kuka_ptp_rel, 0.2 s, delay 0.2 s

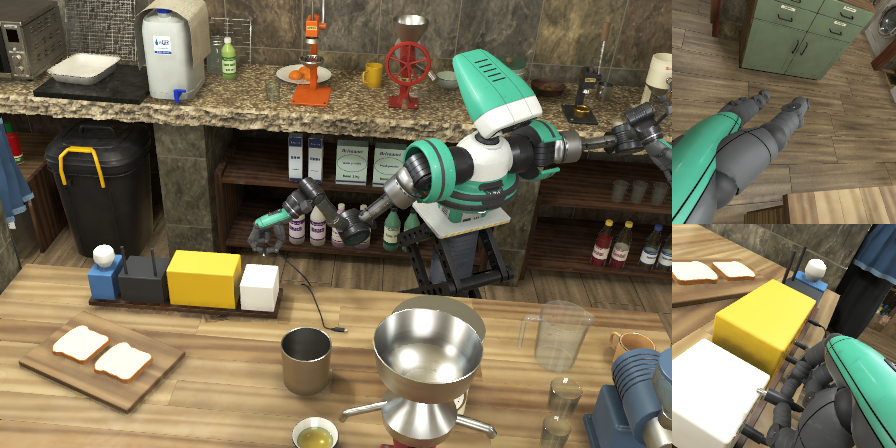R joints -15 33 87 116 12 -96 48, 105 -753 122, 24 -28 -93, -35 -92 18, 0, tips 18 36 106, 19 55 108, 6 45 62, -10 43 56, -22 42 51. L joints 109 75 -60 120 75 -94 132, 500 287 334, 63 -51 -58, -38 -86 34, 48, tips 69 -87 87, 34 -144 97, 5 -157 98, -23 -148 94, -49 -123 83. Torso joints 232. Base. Camera 1586 -1233 1209, -76 36 -54, 41 91 3

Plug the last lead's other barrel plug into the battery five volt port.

R: PTP_REL {A1 0.76, A2 -0.17, A3 4.05, A4 -7.79, A5 2.52, A6 3.24, A7 -2.03}
R: GRIP(0.5)
